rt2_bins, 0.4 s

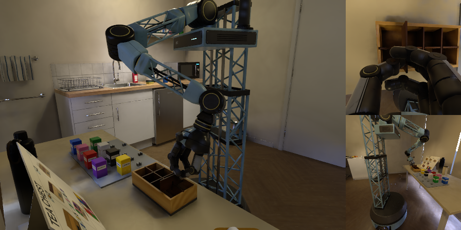R 387 459 92, 42 -6 -91, 26 -95 18, 0, tips 0 -7 173, 30 -15 154, 0 15 177, -30 -23 134. Base. Camera 648 1061 481, -35 -90 -25, -93 37 -2

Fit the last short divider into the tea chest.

0 129 129 120 126 131 128 255 128 128 128 128 128 128 128 128 128 128 128 128 128 128 128
